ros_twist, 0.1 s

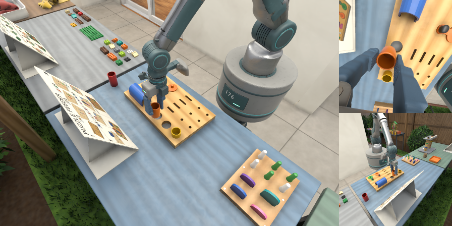R 534 -135 114, -1 1 -100, -100 1 1, 41. Base. Camera 853 294 729, -41 -47 -78, -76 65 1

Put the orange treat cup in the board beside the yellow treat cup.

twist: {linear: {x: -0.055, y: 0.136, z: -0.033}, angular: {x: 0.00, y: 0.00, z: 0.00}}
gripper: {position: 0.035}
cmd_vel: {linear: {x: 0.000, y: 0.000}, angular: {z: 0.00}}
